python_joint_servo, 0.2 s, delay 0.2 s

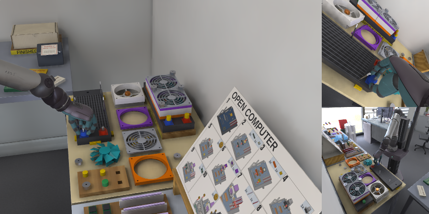R joints -2 3 14 124 -38 24 55, 460 83 49, -1 1 -100, 99 -14 -1, 17, tips 14 30 124, 25 62 126, 6 62 125, -10 41 57, -21 40 52. Torso joints 500. Base. Camera 246 -1001 848, 36 76 -54, 91 -41 2
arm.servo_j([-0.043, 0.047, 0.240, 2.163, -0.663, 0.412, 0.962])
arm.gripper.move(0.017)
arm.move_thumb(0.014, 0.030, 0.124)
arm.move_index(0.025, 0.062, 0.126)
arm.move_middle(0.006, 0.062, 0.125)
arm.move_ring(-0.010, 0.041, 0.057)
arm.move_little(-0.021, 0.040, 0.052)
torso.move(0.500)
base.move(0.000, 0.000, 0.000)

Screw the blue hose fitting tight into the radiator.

arm.servo_j([-0.327, 0.178, 0.144, 2.017, -0.841, 0.920, 1.785])
arm.gripper.move(0.002)
arm.move_thumb(0.016, 0.041, 0.121)
arm.move_index(0.023, 0.055, 0.123)
arm.move_middle(0.006, 0.055, 0.123)
arm.move_ring(-0.010, 0.041, 0.056)
arm.move_little(-0.021, 0.041, 0.051)
